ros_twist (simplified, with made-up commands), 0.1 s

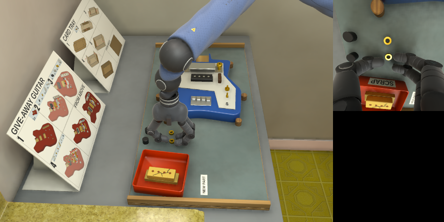R 804 -8 24, -1 0 -100, -96 -28 1, 18, tips 0 -21 158, 15 20 160, -15 20 159. Base. Camera 490 762 911, 29 -68 -67, -93 -35 -5

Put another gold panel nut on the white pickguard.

twist: {linear: {x: -0.005, y: -0.007, z: -0.022}, angular: {x: 0.00, y: 0.00, z: 0.00}}
gripper: {position: 0.017}
thumb: {thumb_x: 0.000, thumb_y: -0.039, thumb_z: 0.007}
index: {index_x: 0.000, index_y: 0.012, index_z: 0.007}
middle: {middle_x: 0.000, middle_y: 0.021, middle_z: 0.017}
cmd_vel: {linear: {x: 0.000, y: 0.000}, angular: {z: 0.00}}
